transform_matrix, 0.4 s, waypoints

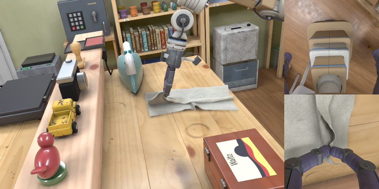R 559 -404 50, 37 -8 -93, 69 69 22, 0, tips 0 -9 145, 0 4 143. L 283 -25 61, 0 0 -100, 0 -100 0, 126, tips 0 75 146, 0 -74 147. Camera 1129 125 474, -58 -66 -47, -69 71 -14
right matrix: -0.622 0.689 0.372 0.559 0.719 0.690 -0.077 -0.404 -0.310 0.219 -0.925 0.050; gripper: 0.000; thumb: 0.000 -0.009 0.145; index: 0.000 0.004 0.143
left matrix: 1.000 0.001 -0.002 0.283 0.001 -1.000 0.002 -0.025 -0.002 -0.002 -1.000 0.061; gripper: 0.126; thumb: 0.000 0.075 0.146; index: 0.000 -0.074 0.147

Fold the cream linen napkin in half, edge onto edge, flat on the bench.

right matrix: -0.671 0.626 0.397 0.567 0.654 0.752 -0.082 -0.397 -0.350 0.205 -0.914 0.042; thumb: 0.000 0.017 0.127; index: 0.000 -0.030 0.118
left matrix: 1.000 0.001 -0.001 0.283 0.001 -1.000 0.001 -0.024 -0.001 -0.001 -1.000 0.061
